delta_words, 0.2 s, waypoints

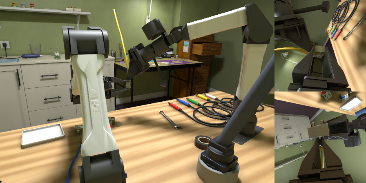R -26 182 738, -81 56 17, -27 -11 -96, 11. L -36 203 706, 86 1 51, 8 99 -15, 27. Camera 363, 1 31 95, 100 -2 0

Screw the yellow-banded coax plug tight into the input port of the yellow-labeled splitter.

R left 3 near 1 tipaway 1 cw 16 tipright 3 close 2 L left 2 away 1 tipaway 0 close 10
